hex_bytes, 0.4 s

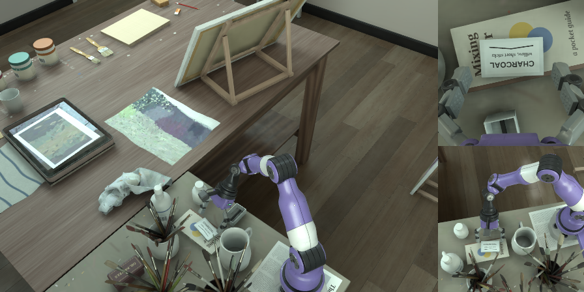R -65 1096 722, -44 83 -35, -63 0 78, 82. Camera 1142, -2 72 69, 100 3 0

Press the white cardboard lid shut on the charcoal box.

80680694A800800800018
